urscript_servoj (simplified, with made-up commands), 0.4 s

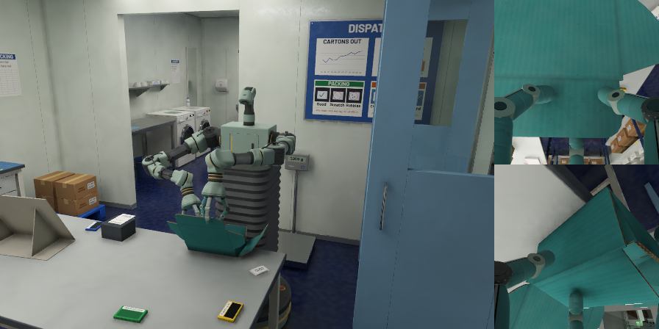R joints 60 47 -80 120 -147 64 133, 488 -100 885, 38 47 -80, -35 87 34, 97, tips 0 -36 147, 81 47 141, -34 19 147. L joints 93 9 -90 55 -132 96 143, 706 75 1029, 33 3 -94, -55 82 -17, 56, tips 0 35 146, 31 -18 147, -31 -18 147. Torso joints 399. Base. Camera 1930 635 1619, -91 -31 -26, -32 95 1
right: servoj([1.0429, 0.8189, -1.3953, 2.0932, -2.5615, 1.1244, 2.3150])
right: rq_move(82)
right: set_thumb([0.000, -0.036, 0.147])
right: set_index([0.081, 0.047, 0.141])
right: set_middle([-0.034, 0.019, 0.147])
left: servoj([1.6264, 0.1609, -1.5696, 0.9512, -2.3039, 1.6686, 2.4982])
left: rq_move(155)
left: set_thumb([0.000, 0.035, 0.146])
left: set_index([0.031, -0.018, 0.147])
left: set_middle([-0.031, -0.018, 0.147])
set_torso([0.399])
set_base([0.000, 0.000, 0.0000])

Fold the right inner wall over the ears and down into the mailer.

right: servoj([1.0445, 0.8162, -1.3981, 2.0895, -2.5603, 1.1281, 2.3127])
right: rq_move(85)
right: set_index([0.082, 0.047, 0.141])
right: set_middle([-0.031, 0.018, 0.147])
left: servoj([1.6615, 0.2915, -1.5844, 1.3525, -2.3851, 1.7391, 2.7358])
left: set_thumb([0.000, 0.036, 0.146])
left: set_middle([-0.032, -0.018, 0.147])
